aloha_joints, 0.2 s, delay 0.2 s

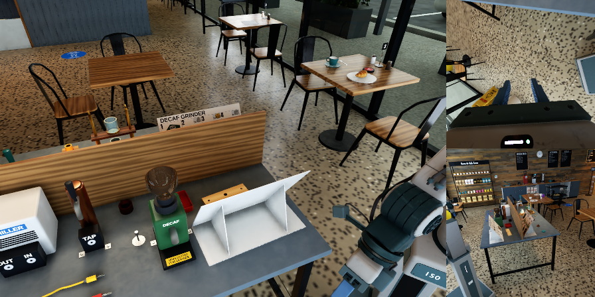R joints 45 12 10 115 -4 26 -104, 482 -298 384, 38 -26 -89, -86 24 -44, 44. Torso joints 606. Base. Camera 841 -344 949, -71 -40 -58, -49 87 -1
[0.777, 0.201, 0.179, 2.015, -0.078, 0.453, -1.809, 0.40, 0.606, 0.000, 0.000, 0.000]

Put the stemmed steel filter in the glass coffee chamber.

[0.778, 0.202, 0.179, 2.015, -0.077, 0.454, -1.811, 0.40, 0.606, 0.125, -0.016, -0.259]
